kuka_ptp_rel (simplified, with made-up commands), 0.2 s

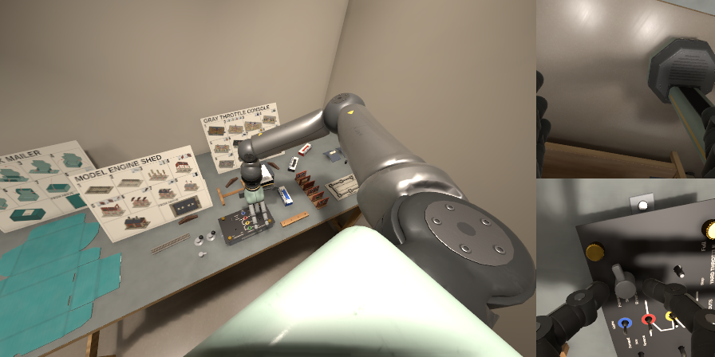R joints 88 40 -116 98 -63 -4 -18, 499 -234 64, -2 1 -100, -96 26 3, 27, tips 0 -23 144, 23 98 133, 0 22 147, -23 102 130. L joints 12 146 -25 128 -48 37 -146, 319 485 383, 0 0 -100, 0 -100 0, 126, tips 0 76 145, 23 -74 147, 0 -74 147, -23 -74 147. Torso joints 867. Base. Head -34 49. Camera 120 -42 740, 54 -37 -75, -57 -82 0

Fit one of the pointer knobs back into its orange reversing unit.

R: PTP_REL {A1 0.02, A2 -0.48, A3 -0.02, A4 -0.08, A5 -0.55, A6 -0.13, A7 0.45}
R: GRIP(27.3)
L: PTP_REL {A1 0.03, A2 -0.01, A3 -0.07, A4 -0.01, A5 0.01, A6 -0.01, A7 -0.05}
